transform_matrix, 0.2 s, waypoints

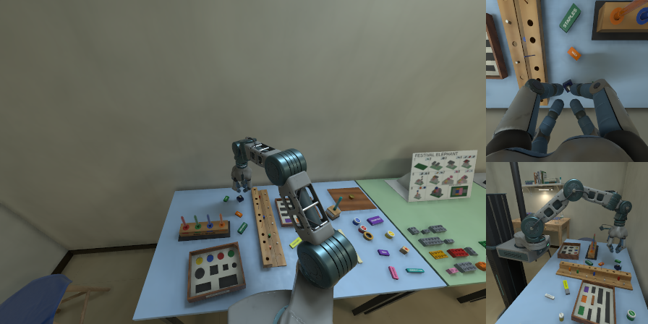R 644 115 911, 0 0 -100, 70 71 0, 24, tips 0 -22 157, 22 0 157, 0 21 158, -22 0 157. Base. Camera 26 156 1569, 79 -6 -61, -8 -100 0
matrix: -0.710 0.705 -0.003 0.644 0.705 0.710 0.003 0.115 0.004 0.000 -1.000 0.911; gripper: 0.024; thumb: 0.000 -0.022 0.157; index: 0.022 0.000 0.157; middle: 0.000 0.021 0.158; ring: -0.022 0.000 0.157
base: 0.000 0.000 0.000

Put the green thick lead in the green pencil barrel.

matrix: -0.709 0.706 0.000 0.669 0.706 0.709 0.000 0.067 0.000 0.000 -1.000 0.904; index: 0.021 0.000 0.157
